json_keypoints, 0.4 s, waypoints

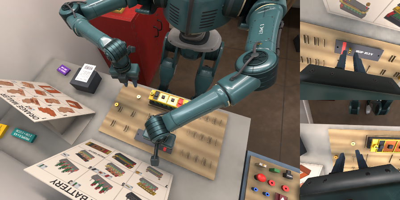R 389 -181 141, 0 1 -100, -24 97 1, 34. L 571 28 70, 0 0 -100, -1 -100 0, 22. Base. Camera 663 96 701, -37 -26 -89, -38 92 -11
{"right": {"points": [388.9, -181.8, 261.3, 395.1, -206.7, 141.1, 382.0, -154.6, 141.6]}, "left": {"points": [570.8, 28.7, 189.7, 571.1, 7.5, 69.7, 571.6, 49.1, 69.6]}, "base": [0.0, 0.0, 0.000]}

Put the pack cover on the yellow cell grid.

{"right": {"points": [389.2, -180.7, 261.4, 395.2, -206.2, 141.3, 382.2, -154.0, 141.6]}, "left": {"points": [569.5, 28.0, 157.0, 569.7, 7.7, 36.9, 570.2, 49.3, 37.1]}, "base": [-0.2, 0.0, 0.000]}
